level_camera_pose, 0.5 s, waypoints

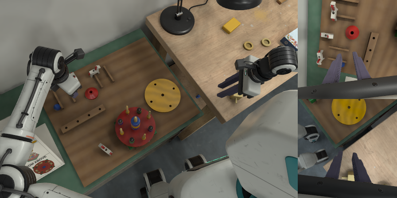R 329 718 307, -25 97 5, 21 0 98, 28. L -245 738 296, -7 100 7, 78 10 -62, 32. Base. Camera 871, 6 94 35, 100 -7 0
R582679327475597505521500598028 L439684324493600507578510438032 B500500500

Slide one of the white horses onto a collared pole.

L410698341494598517573516434032
